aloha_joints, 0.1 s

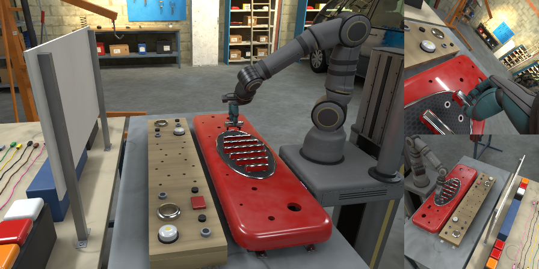R joints 36 -10 29 132 -40 58 105, 346 -131 973, 0 -1 -100, 1 -100 1, 9, tips 13 27 104, 17 49 105, 3 49 106. Torso joints 520. Base. Camera 623 846 1374, -15 -90 -41, -99 16 0
[0.623, -0.166, 0.508, 2.307, -0.693, 1.007, 1.834, 0.11, 0.013, 0.027, 0.104, 0.017, 0.049, 0.105, 0.003, 0.049, 0.106, 0.520, 0.000, 0.000, 0.000]

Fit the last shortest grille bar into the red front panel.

[0.624, -0.160, 0.509, 2.315, -0.701, 1.001, 1.844, 0.00, 0.015, 0.041, 0.100, 0.017, 0.040, 0.102, 0.004, 0.044, 0.104, 0.520, 0.000, 0.000, 0.000]
